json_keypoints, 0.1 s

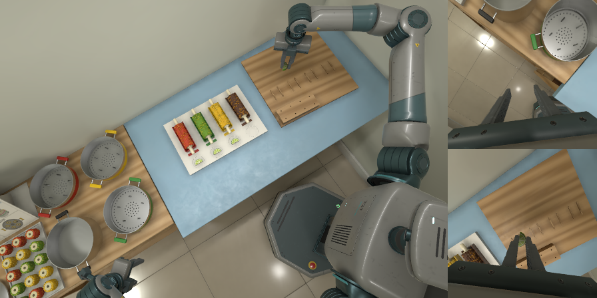R 560 -501 157, 0 -1 -100, -95 -31 0, 18. L 680 501 141, 0 1 -100, 24 -97 -1, 62. Base. Camera 443 135 1086, 18 -19 -96, -88 -48 -7
{"right": {"points": [560.2, -499.5, 277.4, 578.4, -495.1, 157.3, 541.7, -507.0, 157.5]}, "left": {"points": [679.8, 500.1, 261.1, 689.7, 461.0, 140.9, 670.0, 540.8, 141.4]}, "base": [0.0, 0.0, 0.000]}

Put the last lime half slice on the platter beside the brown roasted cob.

{"right": {"points": [562.5, -415.1, 276.4, 573.5, -401.5, 156.3, 550.4, -429.4, 156.5]}, "left": {"points": [679.8, 500.2, 260.9, 689.8, 460.9, 140.7, 670.1, 540.7, 141.1]}}
